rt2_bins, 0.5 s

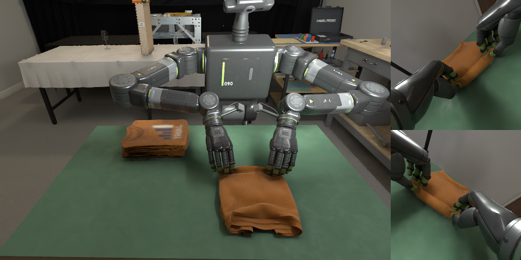R 510 -71 24, 27 17 -95, 95 13 29, 1, tips 18 44 121, 22 60 125, 4 60 125, -12 55 122, -28 56 110. L 514 64 23, 24 -15 -96, -92 29 -28, 2, tips 18 -43 121, 21 -61 125, 4 -60 126, -12 -55 122, -27 -56 109. Base. Camera 1091 -147 510, -86 -4 -51, -3 100 -2

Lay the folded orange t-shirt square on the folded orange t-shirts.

0 131 127 153 129 132 128 255 128 130 128 128 128 128 129 127 128 128 128 128 129 127 128 131 130 154 129 131 128 255 128 128 128 128 128 128 128 128 128 128 128 128 128 128 128 128 128 128
